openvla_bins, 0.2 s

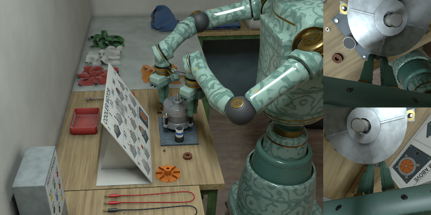R 8 -37 1621, 1 85 52, -66 40 -63, 14. L 119 16 1535, 0 84 54, 67 -40 63, 14. Base. Camera 946, -1 -85 -53

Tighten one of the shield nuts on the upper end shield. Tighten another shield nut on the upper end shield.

127 129 127 128 57 84 33 129 127 129 129 58 82 33 128 128 128
